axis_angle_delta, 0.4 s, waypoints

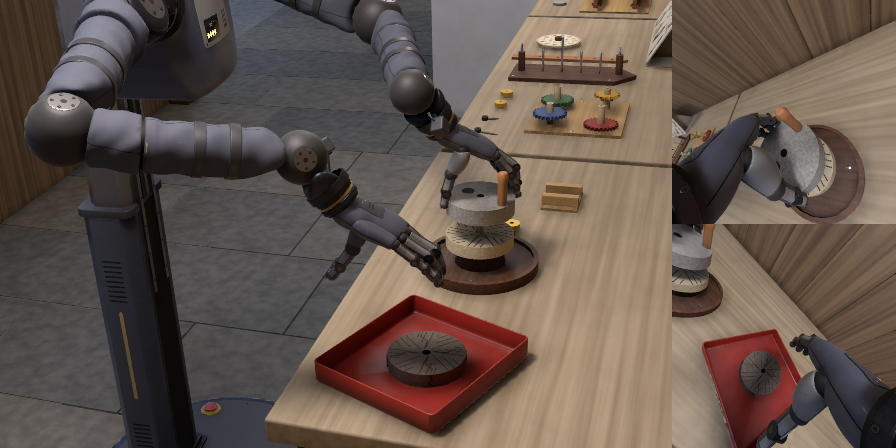R 503 -406 151, 0 -1 -100, 99 15 0, 96, tips 15 -29 113, 21 122 114, 4 123 115, -13 123 111, -29 119 91. L 593 -82 133, 0 0 -100, -91 -41 0, 96, tips 16 9 123, 21 -115 119, 4 -114 120, -12 -109 121, -28 -106 101. Camera 788 -1635 859, -25 86 -44, 97 24 -6

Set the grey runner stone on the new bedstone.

right position: -0.1 0.0 0.1; rotation: 0.84 0.53 -0.08 0.3; thumb: 0.0 -0.1 -0.1; middle: 0.0 0.0 0.0; ring: 0.0 0.1 0.0; little: 0.0 -0.1 0.0
left position: 0.0 0.0 -1.4; rotation: -0.06 -0.39 -0.92 0.7; gripper: 9.4; thumb: -0.1 -4.5 -0.1; index: -0.3 3.0 0.7; middle: 0.2 1.2 0.2; ring: 0.1 0.7 0.2; little: 0.0 0.0 0.0
